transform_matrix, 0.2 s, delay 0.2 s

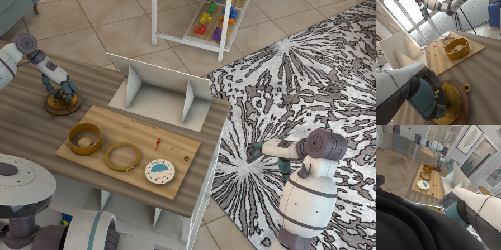R 418 -698 1083, 0 1 -100, 64 77 1, 119, tips 21 -14 152, 30 130 154, 6 130 154. L 852 114 918, 3 -2 -100, 24 97 -1, 51, tips 22 -22 153, 33 -94 154, 9 -94 155. Base. Camera -320 -405 2143, 65 -2 -76, 4 -100 6
right matrix: -0.768 0.640 0.001 0.418 0.640 0.768 0.009 -0.698 0.005 0.008 -1.000 1.083; gripper: 0.119; thumb: 0.021 -0.014 0.152; index: 0.030 0.130 0.154; middle: 0.006 0.130 0.154
left matrix: -0.970 0.240 0.029 0.852 0.239 0.971 -0.021 0.114 -0.033 -0.013 -0.999 0.918; gripper: 0.051; thumb: 0.022 -0.022 0.153; index: 0.033 -0.094 0.154; middle: 0.009 -0.094 0.155
base: 0.000 0.000 0.000

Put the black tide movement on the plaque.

right matrix: -0.768 0.640 0.001 0.418 0.640 0.768 0.010 -0.698 0.006 0.008 -1.000 1.083; middle: 0.006 0.130 0.155
left matrix: -0.971 0.236 -0.047 0.852 0.233 0.971 0.061 0.114 0.060 0.049 -0.997 0.911; gripper: 0.036; thumb: 0.023 -0.036 0.151; index: 0.033 -0.087 0.153; middle: 0.009 -0.087 0.153
